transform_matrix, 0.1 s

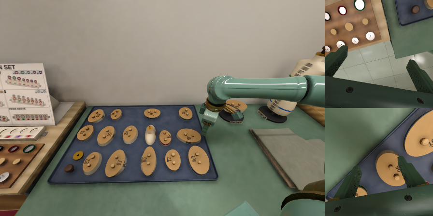R 413 -353 92, 0 0 -100, -60 80 0, 68. L 518 386 262, -1 0 -100, -78 -62 0, 110. Base. Camera 168 -33 521, 69 -29 -67, -39 -92 0
right matrix: -0.802 -0.598 0.005 0.413 -0.598 0.802 0.002 -0.353 -0.005 -0.001 -1.000 0.092; gripper: 0.068
left matrix: 0.621 -0.784 -0.005 0.518 -0.784 -0.621 0.000 0.386 -0.003 0.004 -1.000 0.262; gripper: 0.110
base: 0.000 0.000 0.000

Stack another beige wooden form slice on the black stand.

right matrix: -0.626 -0.780 -0.004 0.369 -0.780 0.626 0.009 -0.301 -0.004 0.009 -1.000 0.081
left matrix: 0.621 -0.784 -0.004 0.518 -0.784 -0.621 0.000 0.386 -0.003 0.003 -1.000 0.262
